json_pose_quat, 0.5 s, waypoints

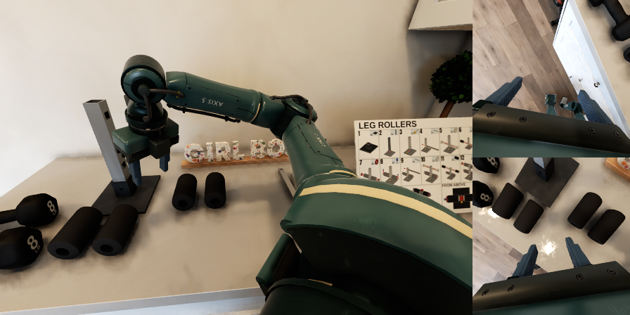R 449 -255 212, 28 -1 -96, -1 -100 0, 56. L 415 252 212, 28 0 -96, 0 -100 0, 110. Base. Head -54 30. Camera 83 -73 458, 50 -71 -50, -81 -58 0
{"right": {"position": [0.449, -0.255, 0.212], "rotation": [0.002, 0.990, -0.004, 0.142], "gripper": 0.056}, "left": {"position": [0.415, 0.252, 0.212], "rotation": [0.002, 0.990, 0.001, 0.143], "gripper": 0.110}, "base": [0.000, 0.000, 0.000], "head": [-0.949, 0.521]}

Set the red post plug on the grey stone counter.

{"right": {"position": [0.449, -0.256, 0.212]}, "left": {"position": [0.415, 0.251, 0.212], "rotation": [0.002, 0.990, 0.001, 0.144]}, "base": [-0.006, -0.008, -0.266]}
